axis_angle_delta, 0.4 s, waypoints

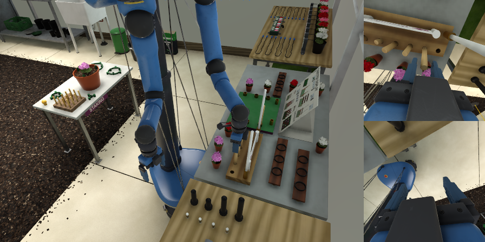R 266 -451 221, 0 0 -100, 0 -100 0, 94. L 467 -75 159, 0 0 -100, 26 -97 0, 38. Base. Camera 837 -858 1097, -51 55 -66, 78 62 -8

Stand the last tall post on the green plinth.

right position: 0.0 0.0 0.0
left position: -0.1 0.0 -1.6; rotation: -0.61 -0.79 -0.05 0.2; gripper: 0.0
base: 0.0 0.0 0.0
